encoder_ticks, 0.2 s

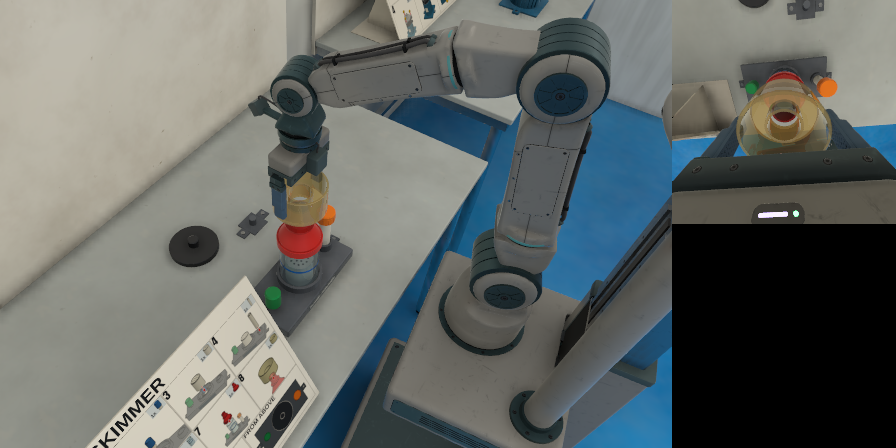R joints -11 1 -5 115 1 64 13, 435 40 1041, 0 1 -100, -13 -99 -1, 99. Torso joints 452. Base. Camera 136 618 1739, 23 -60 -77, -90 -42 6
1921,2061,1987,3352,2056,2779,2196,99,452,0,0,2048

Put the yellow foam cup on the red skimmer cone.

1921,2063,1987,3352,2056,2777,2195,89,452,0,0,2048
